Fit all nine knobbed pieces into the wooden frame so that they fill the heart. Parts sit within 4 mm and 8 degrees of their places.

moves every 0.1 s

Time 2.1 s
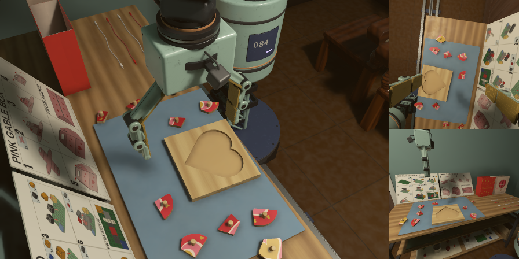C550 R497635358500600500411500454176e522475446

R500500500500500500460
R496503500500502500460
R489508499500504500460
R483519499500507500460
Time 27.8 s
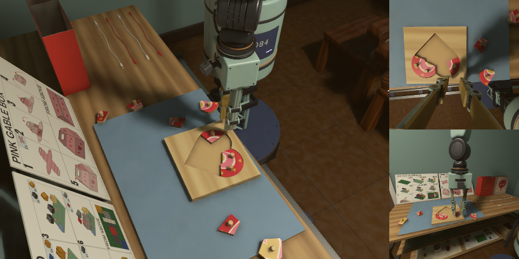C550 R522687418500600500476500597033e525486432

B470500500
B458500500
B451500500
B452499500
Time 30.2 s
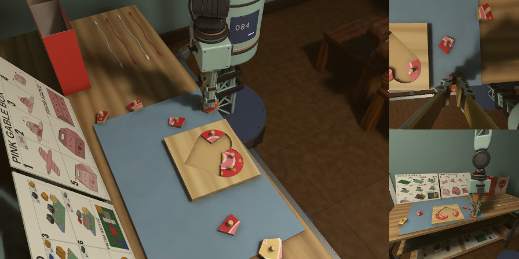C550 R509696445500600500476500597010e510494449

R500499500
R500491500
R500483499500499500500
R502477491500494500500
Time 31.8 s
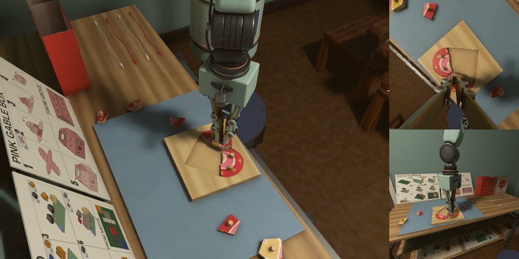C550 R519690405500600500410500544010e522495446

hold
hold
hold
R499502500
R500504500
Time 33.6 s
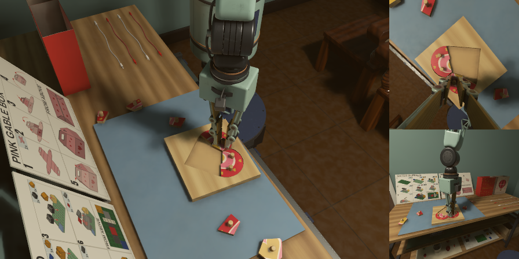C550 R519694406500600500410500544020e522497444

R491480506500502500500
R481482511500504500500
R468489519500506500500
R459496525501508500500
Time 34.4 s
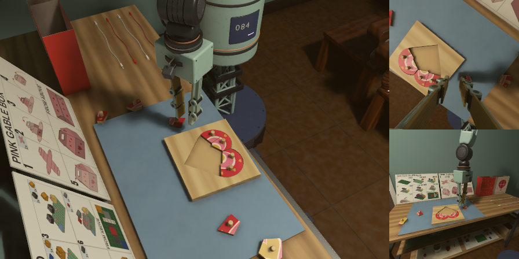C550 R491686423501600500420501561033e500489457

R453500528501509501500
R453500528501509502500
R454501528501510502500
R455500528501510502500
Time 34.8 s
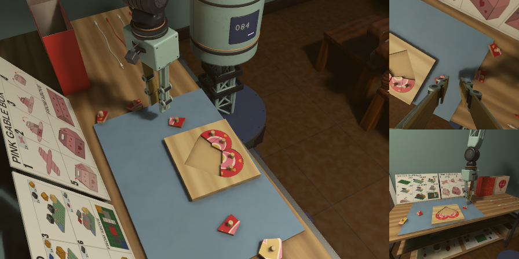C550 R470686435501600499430502571033e484488465

R457500526501508501500
R462501522502507501500
R472506517502506502500
R481510512501504502500
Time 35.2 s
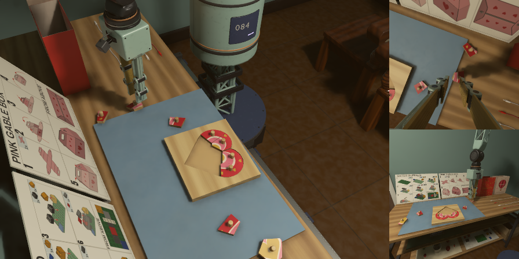C550 R454687445502600499438501579033e471489472

R490510506
R497508501
R501505499
R500502500501500501500
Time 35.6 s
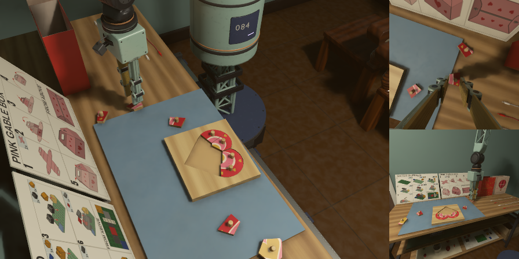C550 R452691446501600500440501580033e468491470

hold
hold
R500505500
R500510500
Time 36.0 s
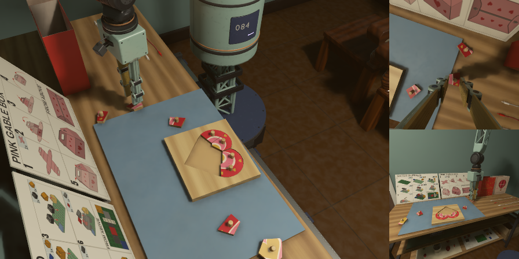C550 R452691447500600500440500580033e468492470

R500512500
R500511500
R500509500
R500508500
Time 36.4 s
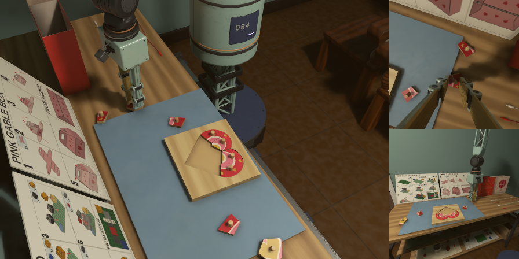C550 R452696447500600500440500580033e466496466

hold
hold
hold
R500500500500500500467
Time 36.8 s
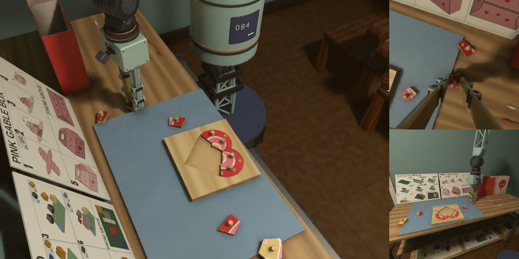C550 R452697447500600500440500580033e465497466

hold
hold
hold
hold
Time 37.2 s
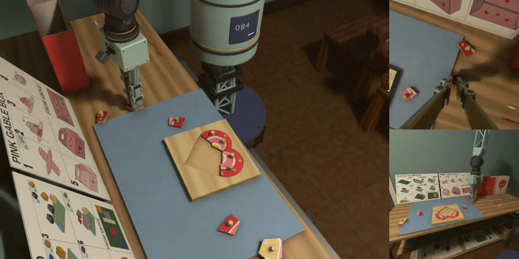C550 R452697447500600500440500580011e465497466

hold
R500500500
R500492500
R501483499
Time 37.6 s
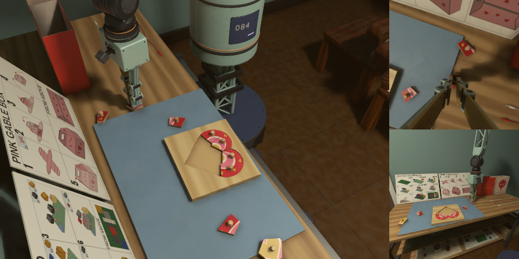C550 R452696447500600500440500580010e466496467

R508477494500498500500
R517477486500496500500
R530480476501494500500
R538485469500492500500
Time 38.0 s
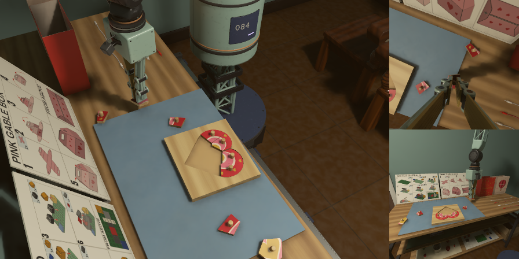C550 R459686441499600500436499576010e477488469

R542493466500492499500
R543498466499492498500
R544501466499491498500
R543501466499491498500
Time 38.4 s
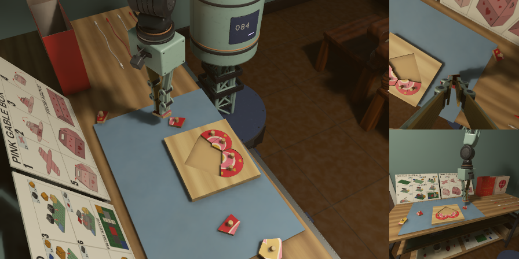C550 R478684426499600501426498567010e493488461

R543501466499491498500
R542502466499491498500
R540505469499492498500
R535508473498493498500
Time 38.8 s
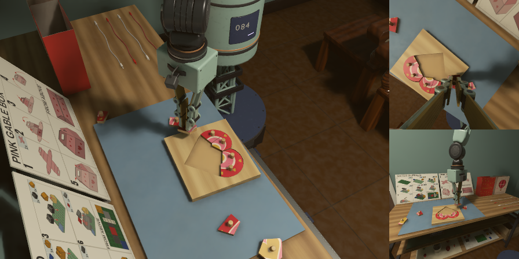C550 R496685411498600502418498557010e508491453

R526511479498495498500
R518513486499497498500
R508511493
R502508499
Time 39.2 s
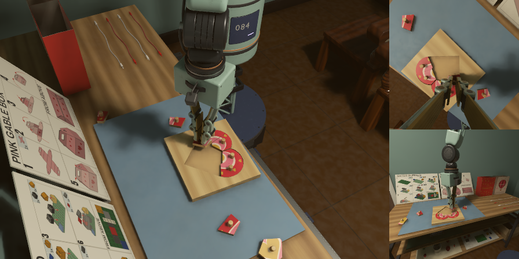C550 R504689404499600501415499552010e513495447

R499505501
hold
R500500500
hold
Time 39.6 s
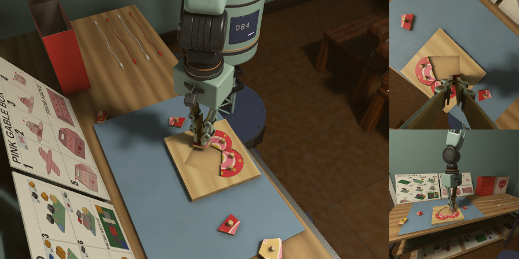C550 R504690404500600500415500553010e512496447

hold
hold
R500502500500498500500
R500505500500497500500
R500506500
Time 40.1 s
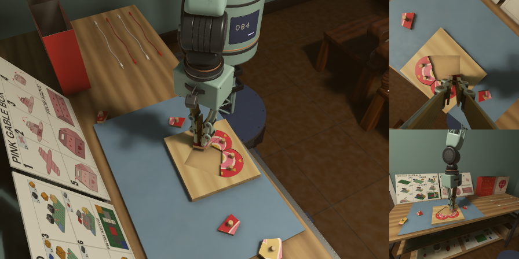C550 R504692404500600501414500550010e512497446

R500506500
R500505501
R500506503
R500505502
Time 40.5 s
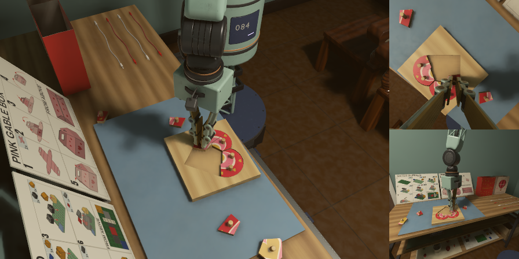C550 R504694405500600501414500550010e511499444

R500503500499500500510
R500501500500500500500
hold
R500501500
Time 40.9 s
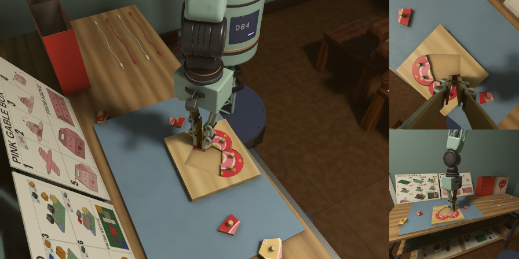C550 R504695405500600500414500550020e511499444

hold
hold
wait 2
R500492500
R500483498500500500513
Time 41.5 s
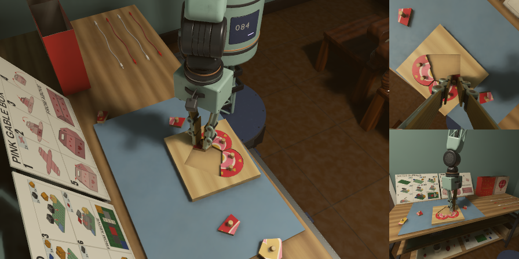C550 R504694405500600500414500550020e511498445

R503479489500498500500
R507481475500496500500
R512489458501493500500
R514497445500490500500
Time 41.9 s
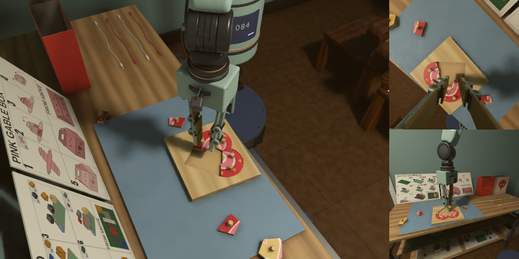C550 R507686395500600500411500545033e515496446

R516502440500490500500
R516501440499490500500
R516501439498490500500
R516502439498490500500
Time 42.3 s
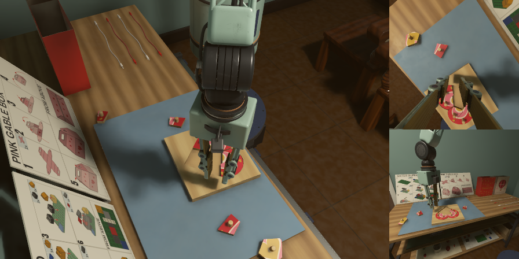C550 R514686368500600502405499531033e521506436

R515501444498490499500
R514503451497491499500
R510507462497494500500
R507511475497496500500
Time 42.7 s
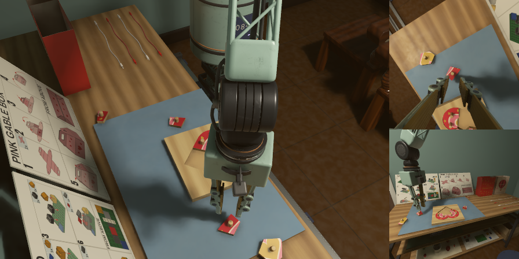C550 R519687347500600503402499518033e525518427

R503512487
R501509496
R500505500
hold
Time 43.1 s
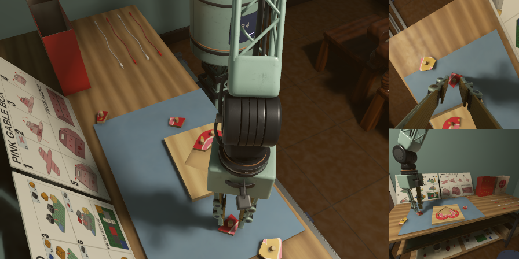C550 R520691344500600501401500516033e526522425

hold
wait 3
R500500499
hold
hold
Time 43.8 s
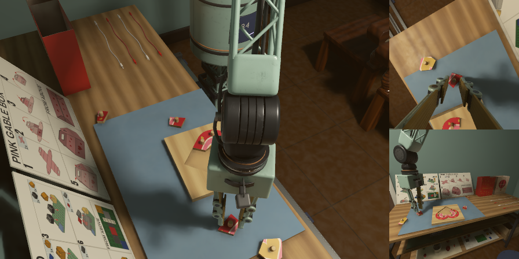C550 R520691344500600500401500517033e525521425

hold
R500507500
R500513500
R500514500
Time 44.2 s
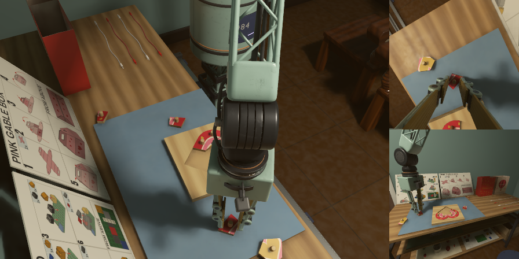C550 R520695344500600500401500517033e525523424

R500510500500500500467
R500506500
hold
hold
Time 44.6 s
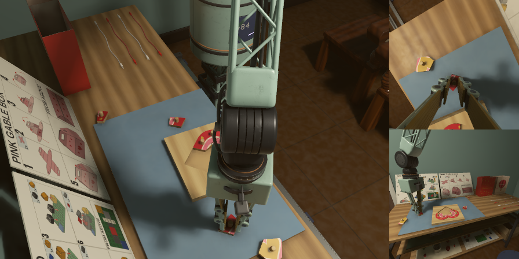C550 R520697344500600500401500517016e525525423

R500499500
hold
hold
hold
R500499500
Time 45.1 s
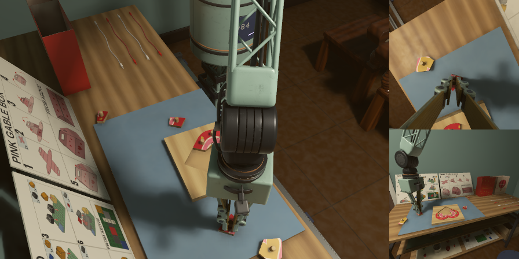C550 R520697344500600500401500517010e525525423

R500491500
R500483501500498500500
R499476507500491500500
R497477513501483500500
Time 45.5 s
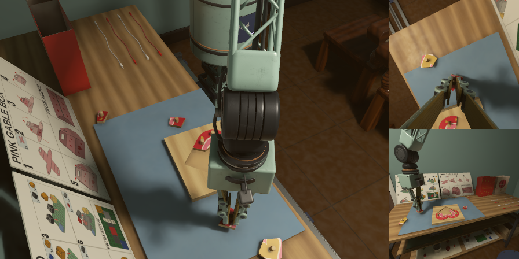C550 R520689345500600499400500507010e525520426

R495481522501473500500
R493488527501465500500
R493494530501462500500
R493497529501462500500
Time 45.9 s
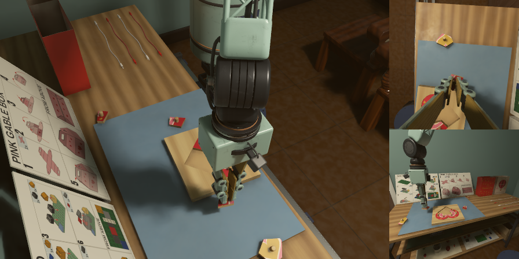C550 R517684357500600498411499455010e524510433

R493501528502463500500
R493500528502463500500
R494500529502462500500
R494500529501462500500
